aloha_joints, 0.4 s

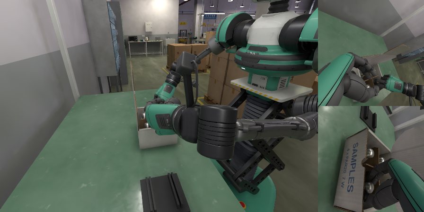R joints 41 41 -53 114 32 -64 -3, 501 -94 80, 31 -24 -92, 59 81 -2, 23, tips 15 27 124, 24 65 125, 6 65 125, -10 42 56, -22 41 51. L joints 53 26 -15 59 101 -89 23, 571 148 247, -51 -85 -16, -84 44 31, 22, tips 15 -28 125, 24 -65 125, 6 -65 125, -10 -41 66, -21 -39 60. Torso joints 267. Base. Camera 712 506 422, -29 -85 -44, -94 33 -2
[0.927, 0.455, -0.269, 1.030, 1.761, -1.561, 0.401, 0.23, 0.015, -0.028, 0.125, 0.024, -0.065, 0.125, 0.006, -0.065, 0.125, -0.010, -0.041, 0.066, -0.021, -0.039, 0.060, 0.717, 0.724, -0.918, 1.996, 0.552, -1.122, -0.050, 0.24, 0.015, 0.027, 0.124, 0.024, 0.065, 0.125, 0.006, 0.065, 0.125, -0.010, 0.042, 0.056, -0.022, 0.041, 0.051, 0.267, 0.000, 0.000, 0.000]

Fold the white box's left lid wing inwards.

[0.927, 0.454, -0.269, 1.029, 1.761, -1.561, 0.401, 0.23, 0.014, -0.028, 0.124, 0.023, -0.065, 0.125, 0.006, -0.065, 0.125, -0.010, -0.041, 0.066, -0.021, -0.039, 0.059, 0.775, 0.724, -0.876, 2.048, 0.624, -1.231, -0.035, 0.49, 0.015, 0.013, 0.124, 0.024, 0.080, 0.125, 0.006, 0.080, 0.125, -0.010, 0.041, 0.060, -0.022, 0.040, 0.054, 0.267, 0.000, 0.000, 0.000]
